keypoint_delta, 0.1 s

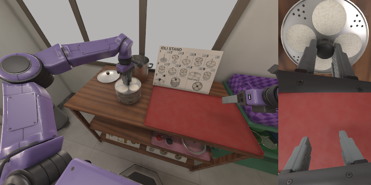R 404 306 255, 5 82 57, 100 0 -9, 54. L -72 355 453, 0 100 0, -57 0 -82, 30. Base. Head 17 45. Camera 1285, 0 71 71, 100 0 0

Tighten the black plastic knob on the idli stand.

R500500500 L501500498509500535491500466 B500500500
